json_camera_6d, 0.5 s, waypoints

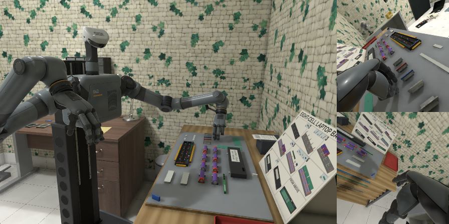R -257 69 693, -2 98 21, 89 11 -44, 96, tips 17 -13 122, 29 106 123, 6 107 125, -18 107 121. L 277 145 1318, -2 98 22, 25 -21 95, 9, tips 17 -34 124, 25 -60 125, 6 -60 124, -13 -40 67. Base. Camera 461, 2 -98 -22
{"right": {"position": [-0.257, 0.069, 0.693], "rotation": [0.454, -0.182, 0.872, 0.891, 0.114, -0.440], "gripper": 0.096, "thumb": [0.017, -0.013, 0.122], "index": [0.029, 0.106, 0.123], "middle": [0.006, 0.107, 0.125], "ring": [-0.018, 0.107, 0.121]}, "left": {"position": [0.277, 0.145, 1.318], "rotation": [-0.969, -0.072, 0.238, 0.248, -0.208, 0.946], "gripper": 0.009, "thumb": [0.017, -0.034, 0.124], "index": [0.025, -0.060, 0.125], "middle": [0.006, -0.060, 0.124], "ring": [-0.013, -0.040, 0.067]}, "base": [0.000, 0.000, 0.000]}

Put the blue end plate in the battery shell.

{"right": {"position": [-0.257, 0.068, 0.693], "rotation": [0.454, -0.182, 0.872, 0.891, 0.113, -0.440], "gripper": 0.096, "thumb": [0.017, -0.013, 0.122], "index": [0.029, 0.106, 0.124], "middle": [0.006, 0.107, 0.125], "ring": [-0.018, 0.107, 0.121]}, "left": {"position": [0.277, 0.151, 1.320], "rotation": [-0.969, -0.068, 0.238, 0.247, -0.208, 0.946], "gripper": 0.009, "thumb": [0.017, -0.034, 0.124], "index": [0.024, -0.060, 0.125], "middle": [0.006, -0.060, 0.125], "ring": [-0.013, -0.040, 0.067]}, "base": [0.000, 0.000, 0.001]}
